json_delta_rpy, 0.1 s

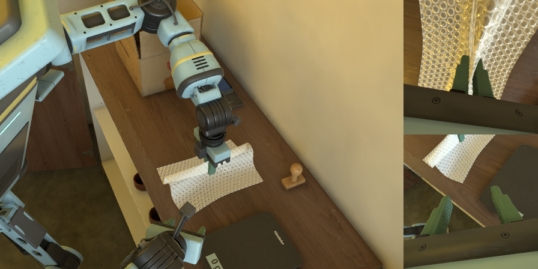R 500 92 943, -3 77 -64, 100 4 0, 60. L 470 353 835, -1 0 -100, 76 -65 -1, 7. Camera 699 -421 1840, -21 64 -73, 94 34 2

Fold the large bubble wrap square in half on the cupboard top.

{"left": {"position": {"x": 0.0, "y": 0.2, "z": 3.6}}}
